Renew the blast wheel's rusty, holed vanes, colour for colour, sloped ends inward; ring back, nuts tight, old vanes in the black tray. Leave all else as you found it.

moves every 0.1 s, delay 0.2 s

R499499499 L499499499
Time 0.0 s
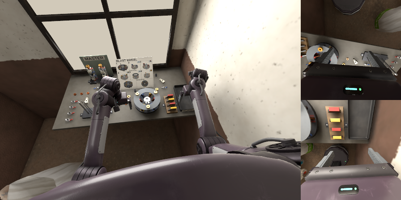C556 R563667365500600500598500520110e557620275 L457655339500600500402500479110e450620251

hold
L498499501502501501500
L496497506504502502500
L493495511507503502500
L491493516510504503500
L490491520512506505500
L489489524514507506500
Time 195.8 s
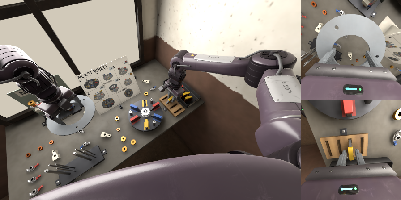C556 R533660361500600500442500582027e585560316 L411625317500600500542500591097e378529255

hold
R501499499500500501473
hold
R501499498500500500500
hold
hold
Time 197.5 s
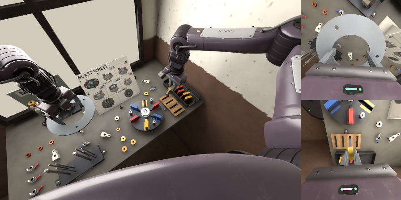C556 R526629360500600500428499570013e580535317 L411625317500600500542500591097e378529255

R441502487500457500500
R448511487500462501500
R460521490500470501500
R480531494500484501500
R496535497
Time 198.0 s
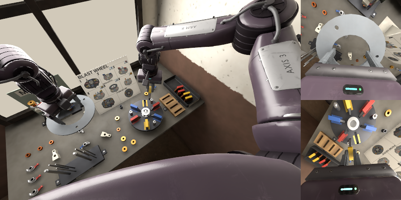C556 R495632353500600500400500499013e556535321 L411625317500600500542500591097e379529255

R503529499
R503518500
R502507499501500500500
hold
R501498498
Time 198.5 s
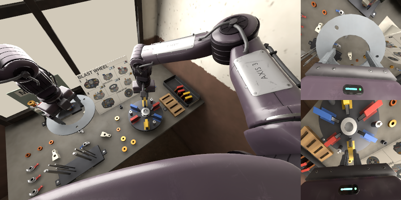C556 R492646352500600499400500491013e552542322 L411625316500600500542500591097e379529255

hold
hold
R502499499
R502501499
R501503498
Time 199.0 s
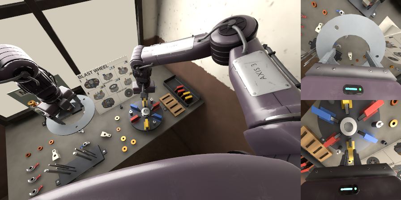C556 R492647352500600500400500491013e552542322 L411625317500600500542500591097e379529255

R501504498
R502505498
R502505499
R501504499
R501503499
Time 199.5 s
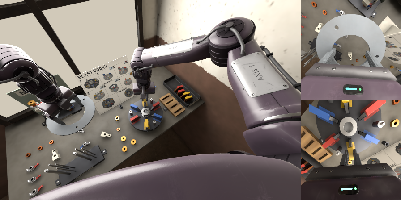C556 R492650352500600500400500491013e551544323 L411625317500600500542500591097e379529255

R501504498
hold
R502500499
hold
hold
